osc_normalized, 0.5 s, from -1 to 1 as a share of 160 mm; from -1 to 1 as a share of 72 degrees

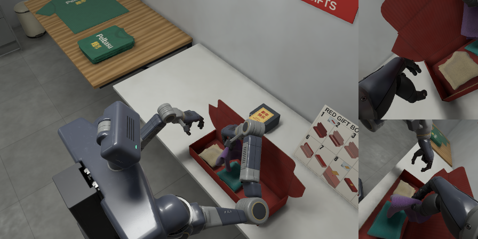R 522 20 206, 0 0 -100, 0 100 0, 6, tips 15 30 126, 25 50 126, 7 52 126, -10 43 56, -22 42 51. L 491 231 143, 9 0 -100, -100 0 -9, 50, tips 15 -14 124, 24 -79 125, 6 -80 125, -10 -40 66, -22 -39 59. Base. Camera -101 -630 1382, 34 58 -74, 81 -58 -7

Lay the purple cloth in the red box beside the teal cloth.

[0.001, 0.004, 0.000, 0.000, 0.000, 0.000, 1.00, 0.000, 0.000, 0.000, 0.000, 0.000, 0.000, 0.000, 0.000, 0.000, 0.000, 0.000, 0.000, 0.000, 0.000, 0.000, 0.001, 0.003, -0.001, 0.000, 0.000, 0.000, -0.04, 0.000, 0.000, 0.000, 0.000, 0.000, 0.000, 0.000, 0.000, 0.000, 0.000, 0.000, 0.000, 0.000, 0.000, 0.000, 0.010, -0.186, -0.001]
